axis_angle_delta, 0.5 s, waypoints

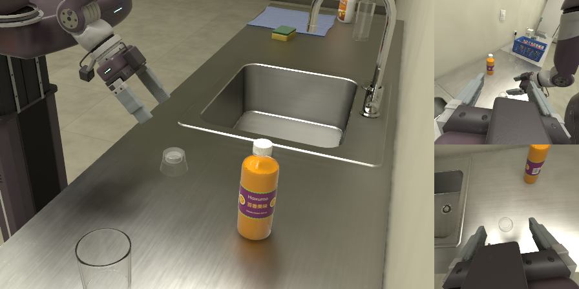R 362 -164 151, 66 4 -75, 11 -99 4, 94. L 337 9 348, 45 -85 -29, -88 -47 -1, 94. Camera 761 -934 578, -27 81 -51, 94 34 4

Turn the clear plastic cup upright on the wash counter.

right position: 0.1 0.6 -5.6; rotation: 0.46 -0.89 -0.04 6.0
left position: 0.0 0.0 0.0; rotation: -0.46 -0.57 -0.68 0.1
